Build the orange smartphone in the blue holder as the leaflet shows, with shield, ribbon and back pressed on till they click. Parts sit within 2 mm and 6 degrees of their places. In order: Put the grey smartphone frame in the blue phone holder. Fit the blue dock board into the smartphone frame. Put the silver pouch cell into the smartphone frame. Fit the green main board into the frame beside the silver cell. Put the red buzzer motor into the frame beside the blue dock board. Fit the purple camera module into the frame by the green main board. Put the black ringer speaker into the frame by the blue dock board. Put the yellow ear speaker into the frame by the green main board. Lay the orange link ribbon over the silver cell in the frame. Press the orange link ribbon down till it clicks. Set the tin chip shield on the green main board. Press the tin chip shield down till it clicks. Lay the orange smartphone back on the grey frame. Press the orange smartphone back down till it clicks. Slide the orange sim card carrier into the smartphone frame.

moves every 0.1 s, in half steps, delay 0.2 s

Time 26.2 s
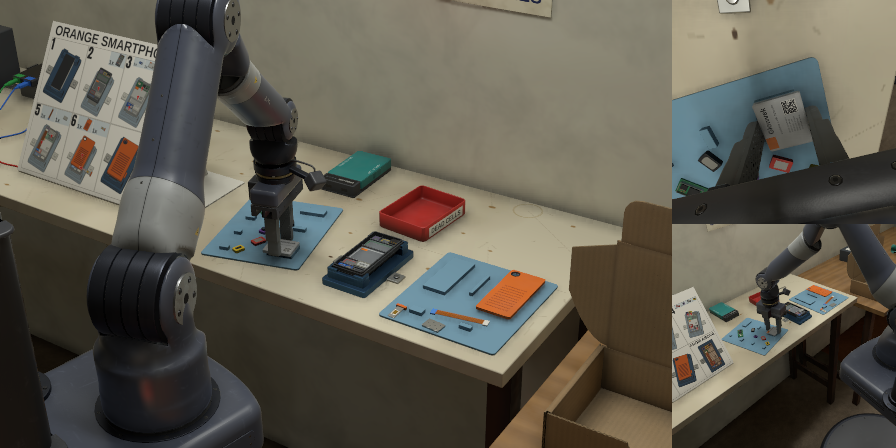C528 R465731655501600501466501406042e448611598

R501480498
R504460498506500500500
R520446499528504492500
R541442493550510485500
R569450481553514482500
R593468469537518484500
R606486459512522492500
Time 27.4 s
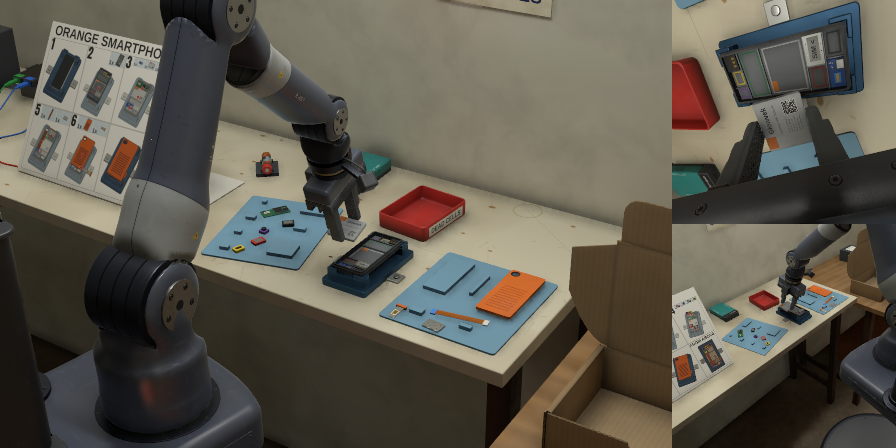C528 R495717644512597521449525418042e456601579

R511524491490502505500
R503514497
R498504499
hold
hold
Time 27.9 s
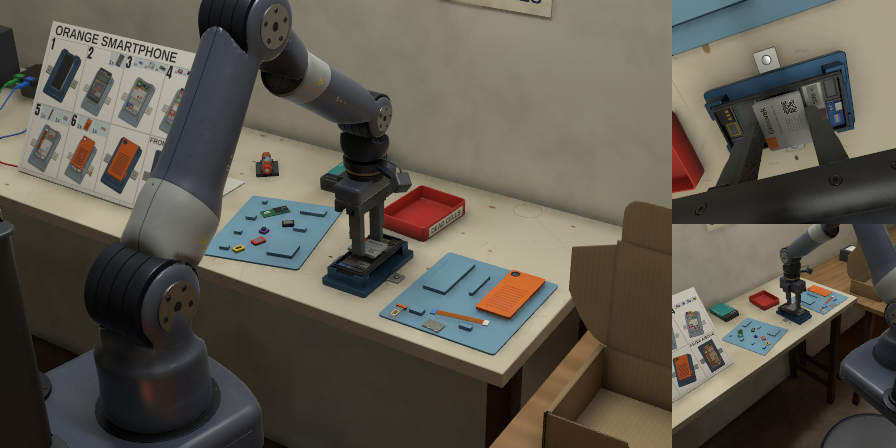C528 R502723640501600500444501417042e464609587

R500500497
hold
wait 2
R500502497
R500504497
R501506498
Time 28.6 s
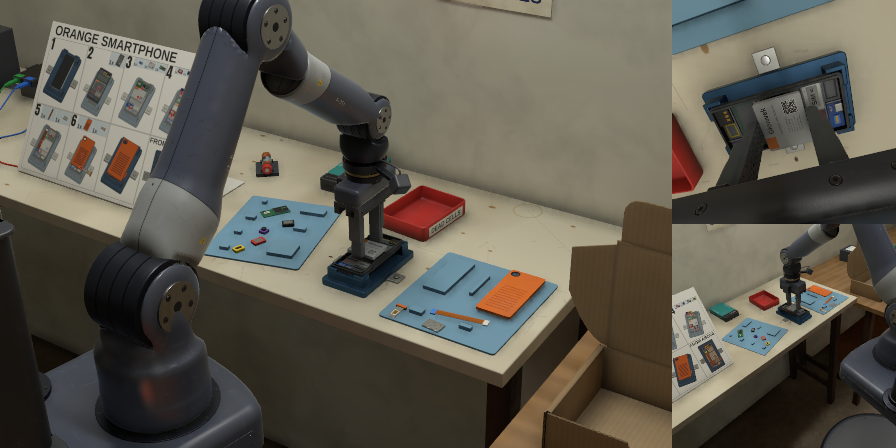C528 R502724640501600501444501417042e464609587

R501506498
R500506497
R500504497
hold
hold
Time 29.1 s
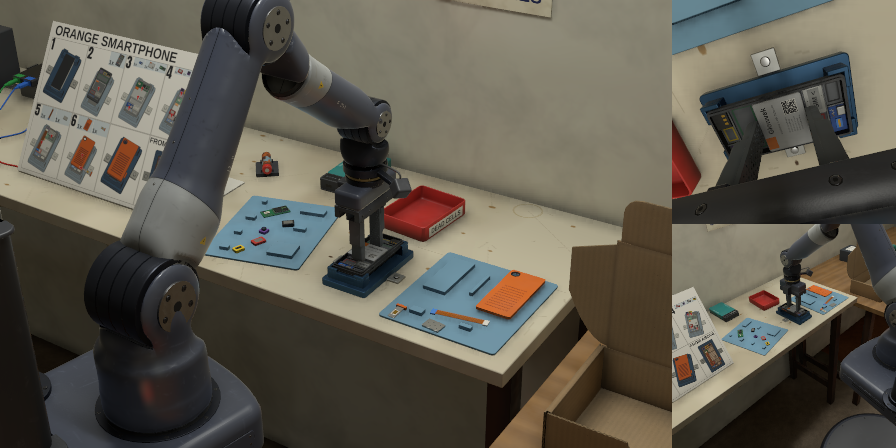C528 R502725640501600501444501417042e465610587

hold
hold
hold
R500498497500500500505
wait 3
R500488500
R500470500
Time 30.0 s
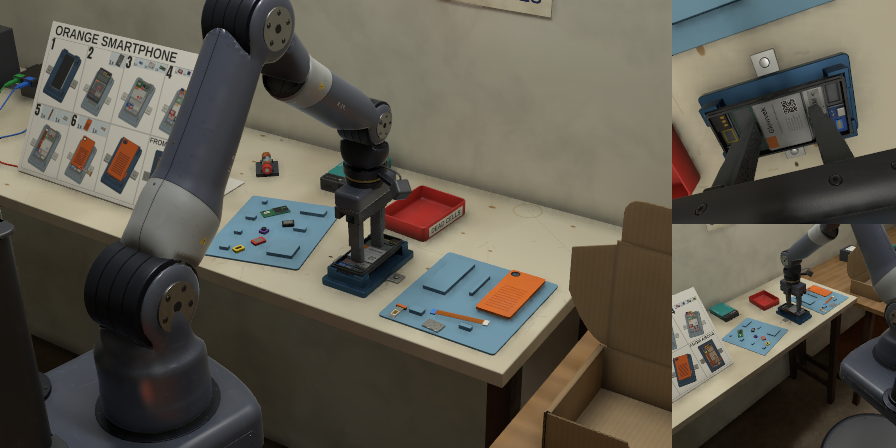C528 R502726639501600500444501417047e465610588

R490456515511494494500
R472450542526482482500
R457456566539472473486
R449474578547466469500
R440486588540458471500
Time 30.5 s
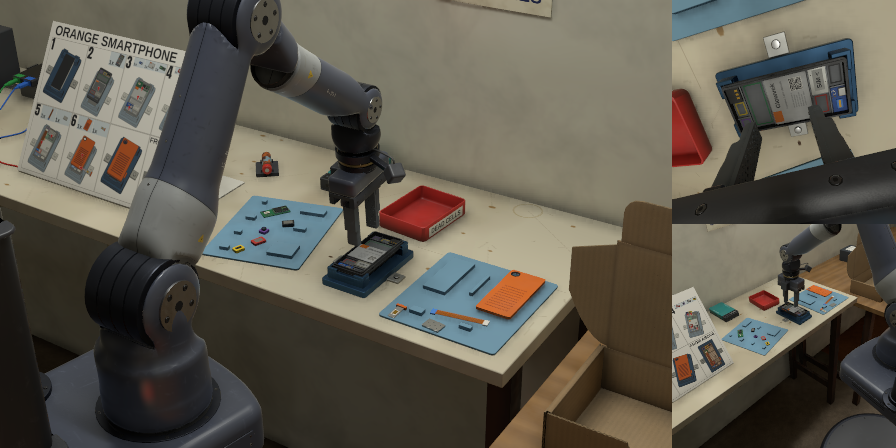C528 R499717644507599510450512414047e460605583

R432494589520452480500
R427498591505450485500
R425500591498448487500
R423502587485448493500
R428506575466454500500
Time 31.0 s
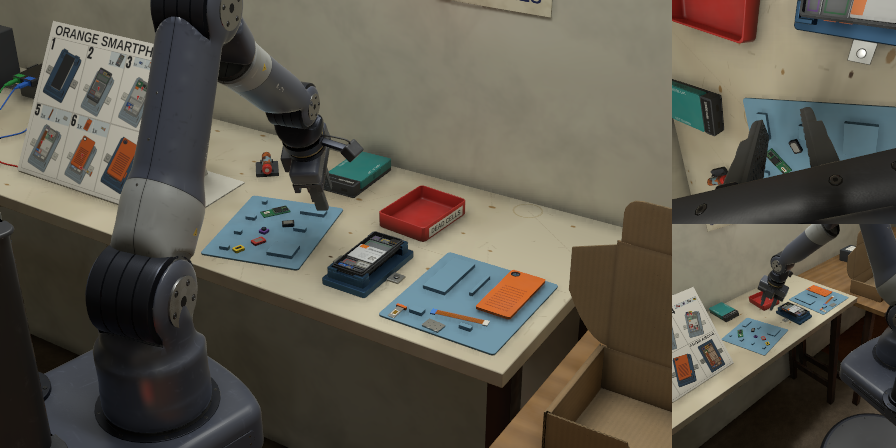C528 R482713668516590541493542410033e449603586

R437516562451462505500
R442530553445466508500
R459540533458476509500
R480542514476486506500
R493536502490492502500
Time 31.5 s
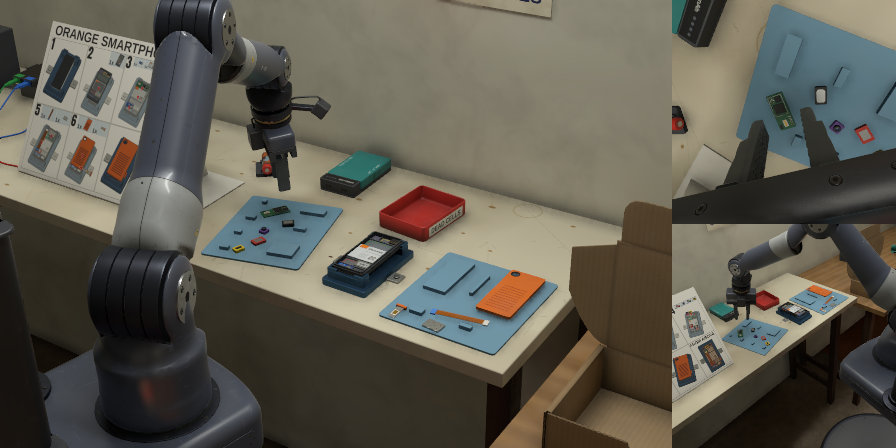C528 R463718688503599512532511406033e445620607

R498522499
R500510500
hold
hold
hold
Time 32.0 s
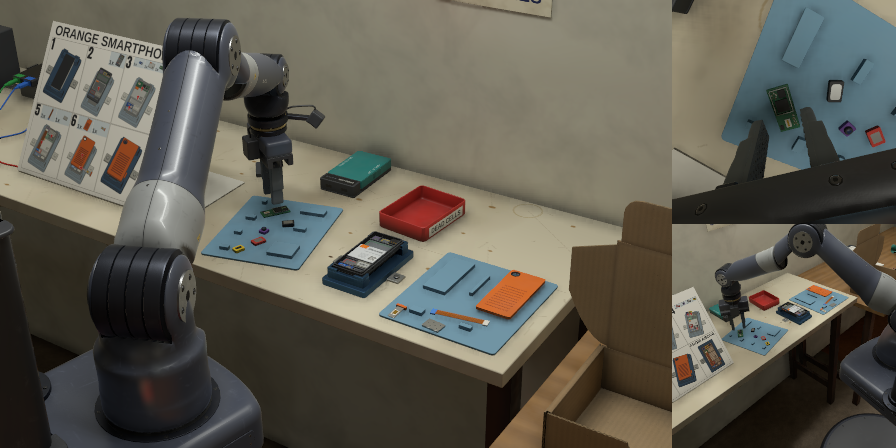C528 R460726690501600501539500408033e445630615

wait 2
R498508496
R500520494
R501526496502500501500
R501522498
R500514497
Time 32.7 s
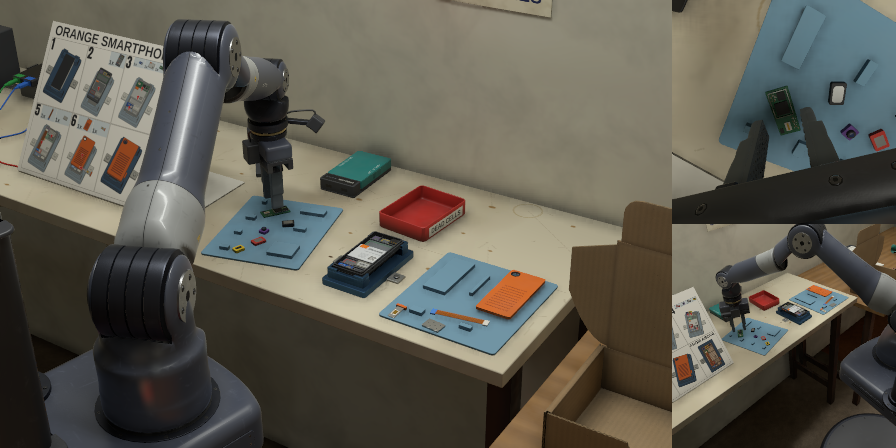C528 R460729690501600501538501408033e445631615

R498508499
R498504499
R500502497
hold
hold
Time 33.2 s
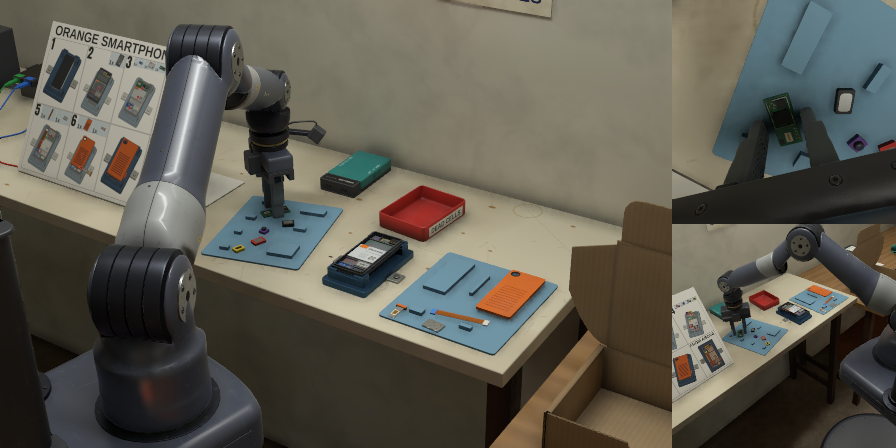C528 R460733690500600502538501408033e446633616

R500498497500500500487
hold
hold
hold
hold
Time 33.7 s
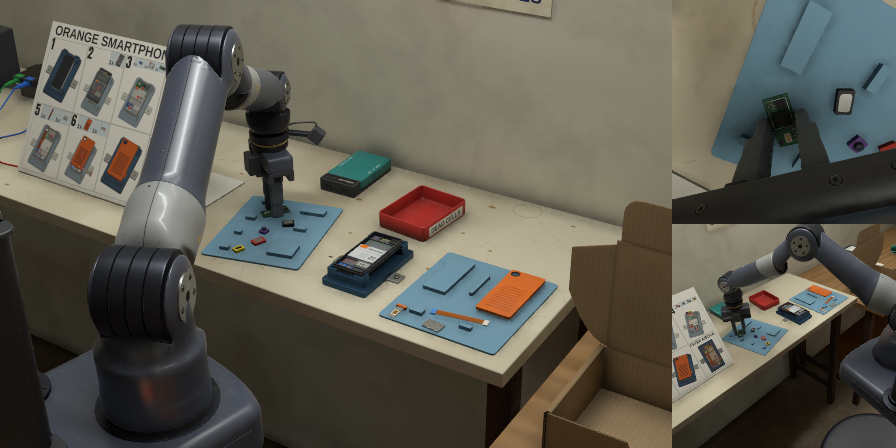C528 R460733690500600501538501408022e446633616

hold
R501480498
R503458497504504498500
R513434490521514497500
R528424482539524494500
R549436468552530492500
R566458454556536493500
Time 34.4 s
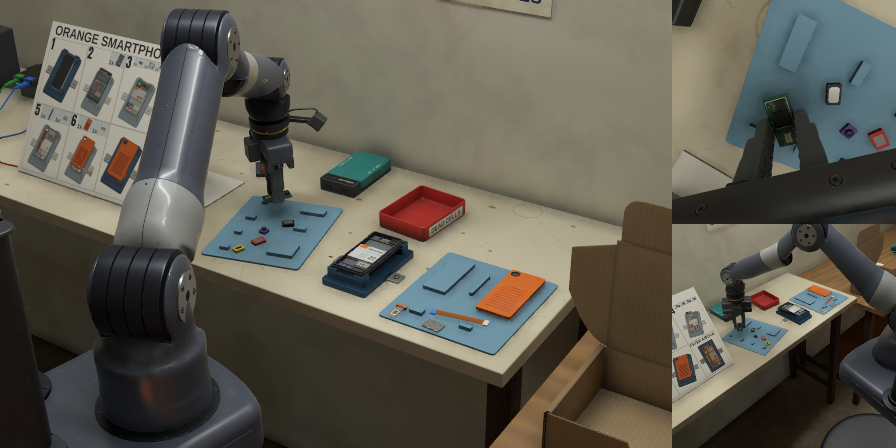C528 R462723689502599512532511406022e446626612

R579476436541544498500
R586490421522552505500
R585498420509552511500
R586500418501552514500
R580502416483548520500
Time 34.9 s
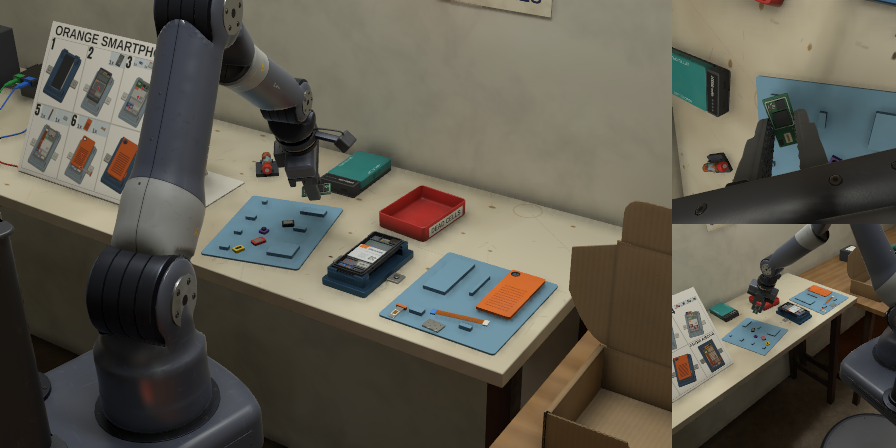C528 R482715674516589542494544410022e449606591

R570506418464542527500
R564512423454536529500
R554518431455528527500
R537526450469520521500
R519532474484512510500
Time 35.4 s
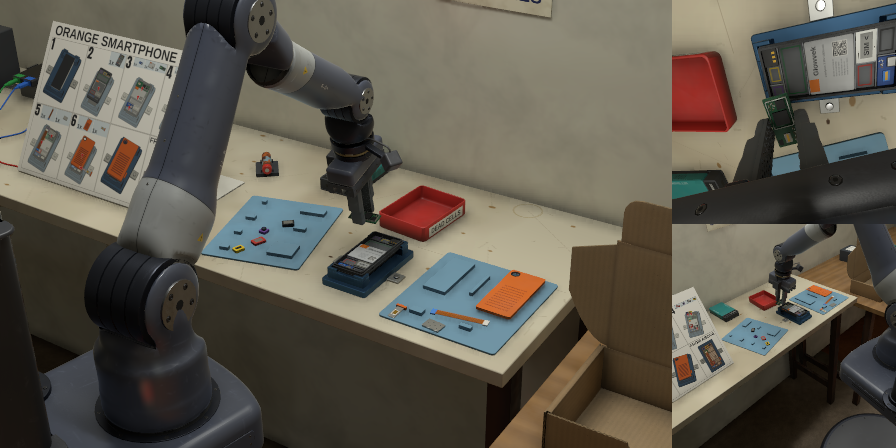C528 R502717652508599513451515414022e460607587

R508528488
R501516496
R498506499
hold
hold
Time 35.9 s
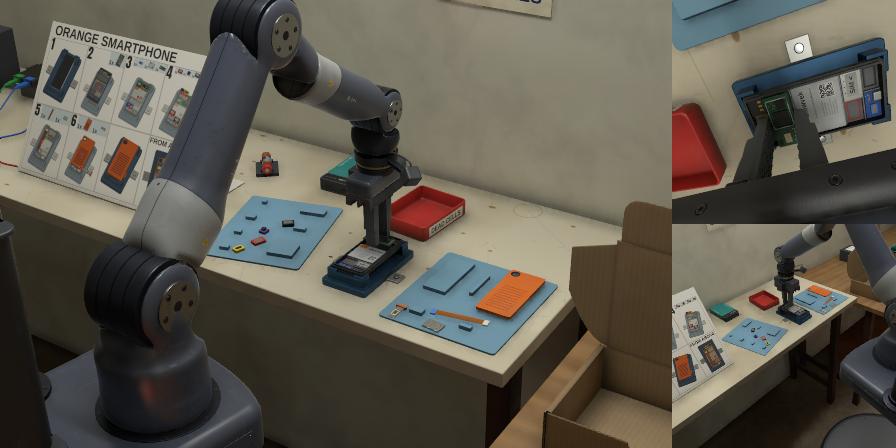C528 R506724647501600501444502417022e467613591

R500498497
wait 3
R498500499
R498504499
hold
R501504498
hold
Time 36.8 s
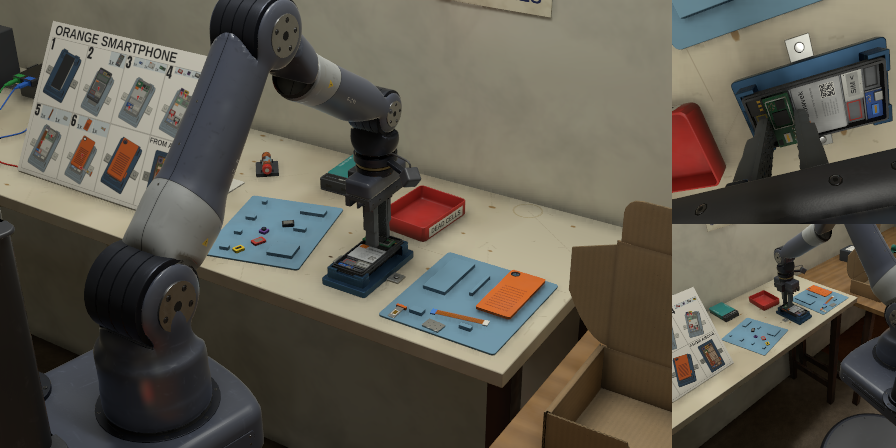C528 R506725647502600501444502417022e467614591

R500502497
hold
hold
hold
hold
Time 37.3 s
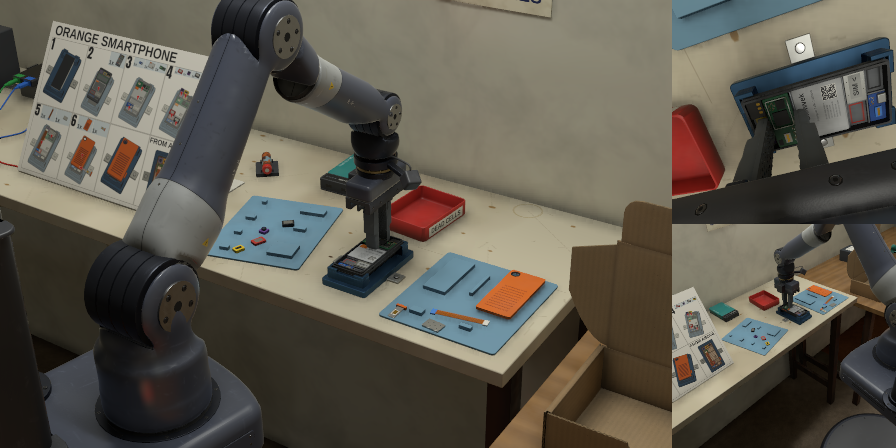C528 R506726647502600501444502417022e467614592

hold
R498498499500500500506
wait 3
R500490497
R500472497
R489458504510492495500
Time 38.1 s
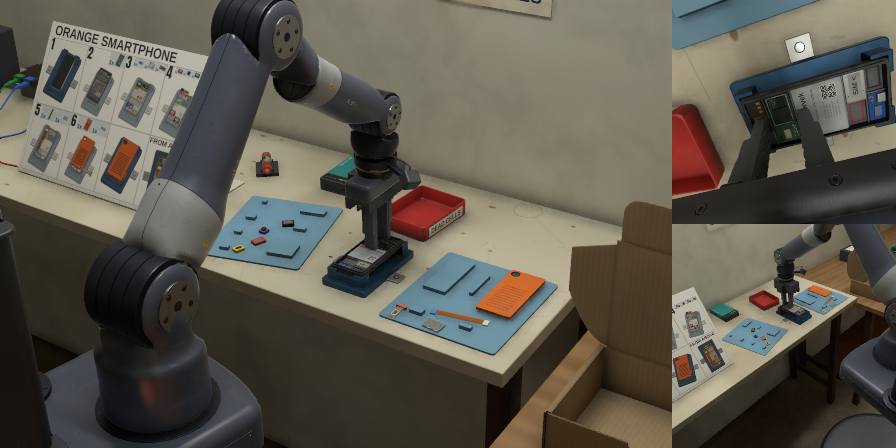C528 R506725647501600501444502417028e467614592

R467452517524476484500
R445460527536464473497
R433474532544458467500
R423486534536450470500
R414492532515442476500
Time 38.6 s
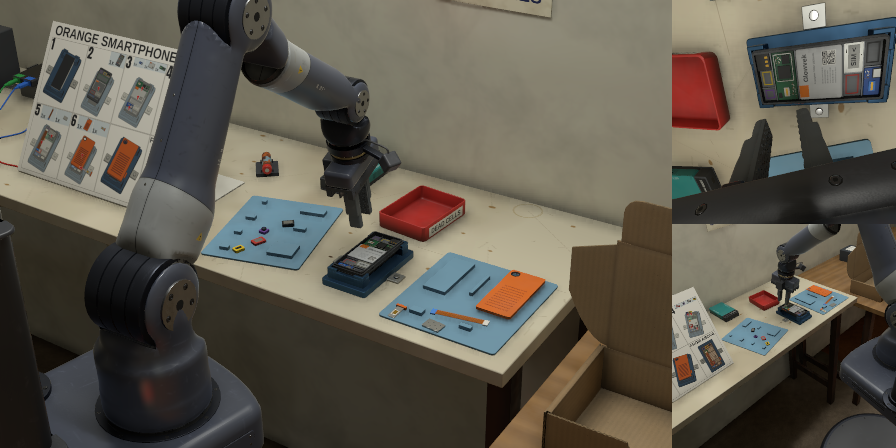C528 R497715652514596523464526411025e459605584

R409498532501436480500
R406500530494434482500
R410502525482438490500
R409508520464442498500
R420518513452452506500
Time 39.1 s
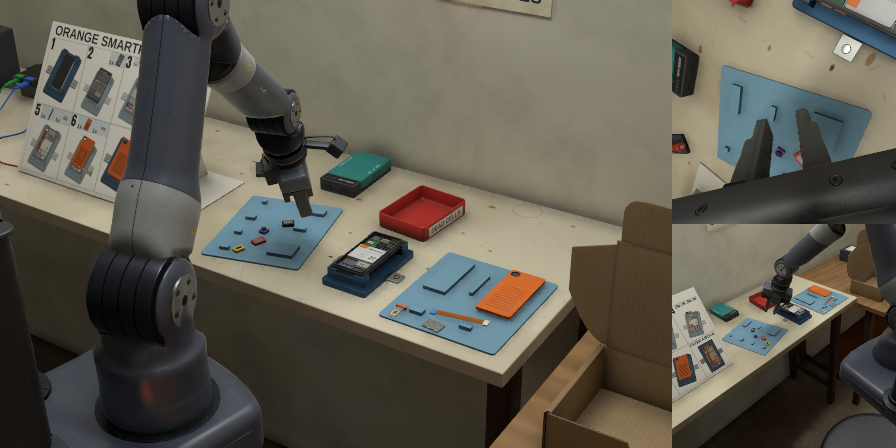C528 R473714661514591539523535409025e447600581

R434530506450462509500
R453538502459472507500
R477540499478482505500
R493532496490490502500
R498522496
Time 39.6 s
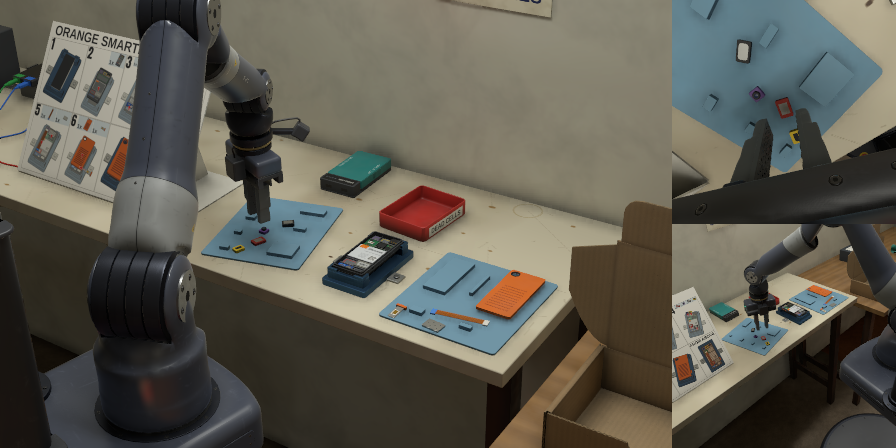C528 R455722664501600504556502417025e442609596

R500510497
R501502498
hold
hold
hold
hold
